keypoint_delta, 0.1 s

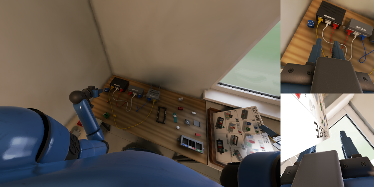R 808 623 161, 6 46 89, -81 -50 31, 61. L -323 580 451, 11 67 74, 99 0 -15, 29. Base. Camera 899, 0 81 59, 100 0 0

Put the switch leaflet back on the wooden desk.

R499501501468481513533521488 L500500500 B500500500
